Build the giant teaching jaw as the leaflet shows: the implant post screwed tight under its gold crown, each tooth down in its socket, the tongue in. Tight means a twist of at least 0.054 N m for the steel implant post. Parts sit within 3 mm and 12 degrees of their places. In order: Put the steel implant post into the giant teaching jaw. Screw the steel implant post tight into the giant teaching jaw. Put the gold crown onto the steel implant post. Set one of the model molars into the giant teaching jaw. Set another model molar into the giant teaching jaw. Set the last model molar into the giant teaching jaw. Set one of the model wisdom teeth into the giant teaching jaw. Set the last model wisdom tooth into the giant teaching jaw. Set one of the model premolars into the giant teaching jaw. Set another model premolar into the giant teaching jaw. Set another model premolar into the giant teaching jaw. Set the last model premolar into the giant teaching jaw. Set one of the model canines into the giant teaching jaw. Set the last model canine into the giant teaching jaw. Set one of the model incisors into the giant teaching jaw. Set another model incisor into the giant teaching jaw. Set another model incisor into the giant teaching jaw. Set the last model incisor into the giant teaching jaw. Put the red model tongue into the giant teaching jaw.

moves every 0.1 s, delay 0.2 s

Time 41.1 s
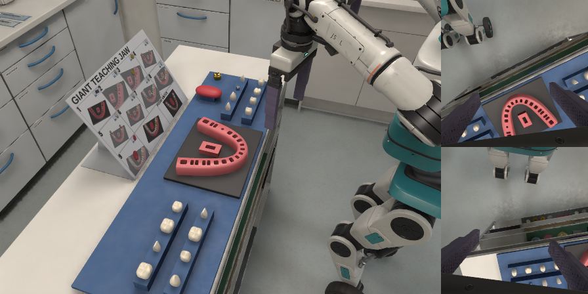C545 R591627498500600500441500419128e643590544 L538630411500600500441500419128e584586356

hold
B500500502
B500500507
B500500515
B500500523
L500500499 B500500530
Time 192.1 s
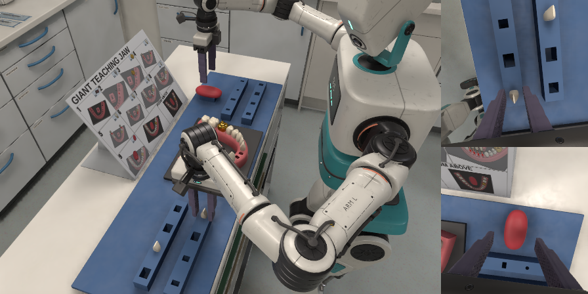C545 R488672514500600500531500595076e554621546 L489688377500600500405500530032e533627316

hold
hold
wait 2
L500495500
L500487500
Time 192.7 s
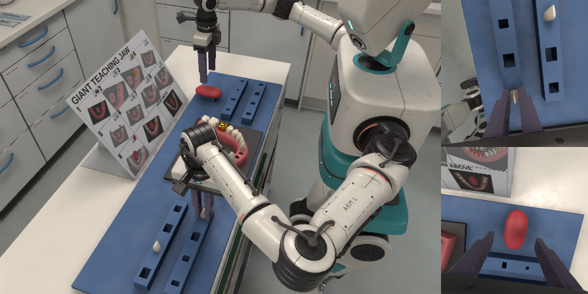C545 R488672514500600500531500595076e554621546 L489688377500600500405500530016e533627316

L500473501
L501463503
L505461511500501500500
L511465523500503500500e489483514
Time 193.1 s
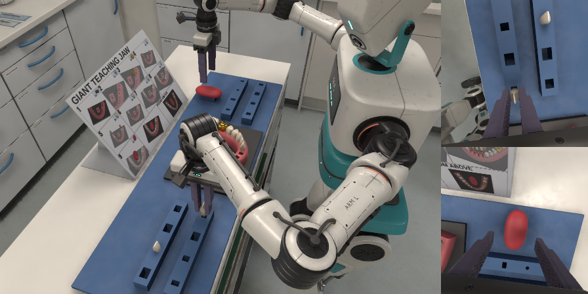C545 R488672514500600500531500595076e554621546 L489678377500600500405500530016e533624317

L519477538500504500500e484483521
L524490551500505499500
L527498558500506499500
L528500561500506500500
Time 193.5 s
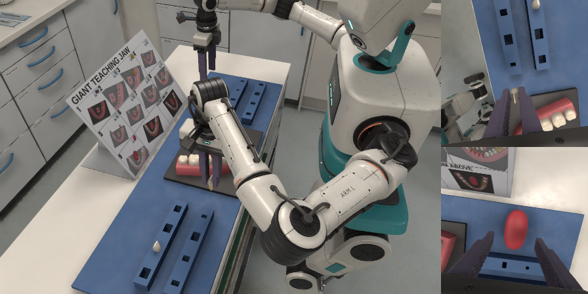C545 R488672514500600500531500595076e554621546 L497667393500600500407500536016e526618326

L529500561501505500500e478488545
L528500558501505499500
L524501549501505499500
L518504539501504500500
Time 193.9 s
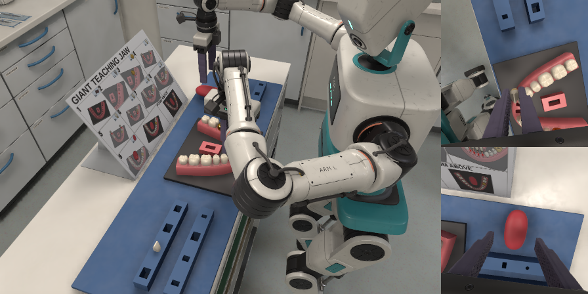C545 R488672514500600500531500595076e554621546 L510667419500600499410500543016e516613346

L510513523
L504520510
L501518502
L500512500
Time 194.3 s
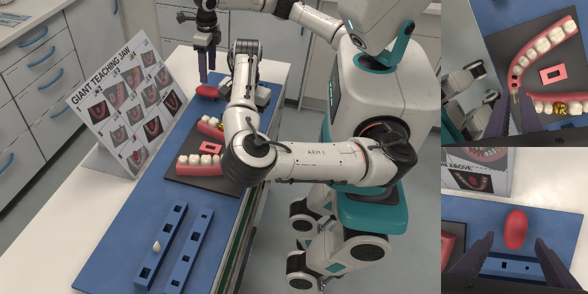C545 R488672514500600500531500595076e554621546 L515672431500600499412500547016e512614357

L500506500
hold
hold
hold
